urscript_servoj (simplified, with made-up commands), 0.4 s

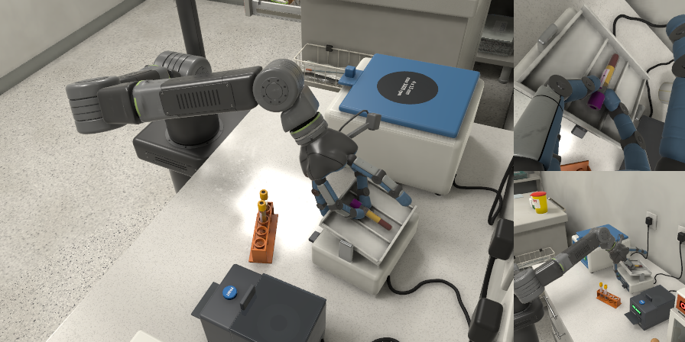R joints -92 -69 -75 102 96 -65 -61, 573 -237 1021, 63 -9 -77, -14 -99 0, 7, tips 0 -10 146, 90 0 145, 1 14 146, -90 0 145. Camera 723 -769 1628, -40 61 -69, 87 48 -9
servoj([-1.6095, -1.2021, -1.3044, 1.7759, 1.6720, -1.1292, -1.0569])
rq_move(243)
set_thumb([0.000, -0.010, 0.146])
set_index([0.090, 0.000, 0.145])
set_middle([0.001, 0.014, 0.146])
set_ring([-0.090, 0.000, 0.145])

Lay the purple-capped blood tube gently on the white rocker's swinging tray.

servoj([-1.6069, -1.2028, -1.3041, 1.7782, 1.6724, -1.1290, -1.0568])
rq_move(255)
set_thumb([0.000, -0.003, 0.143])
set_index([0.089, 0.000, 0.145])
set_middle([0.001, 0.003, 0.141])
set_ring([-0.089, 0.000, 0.145])
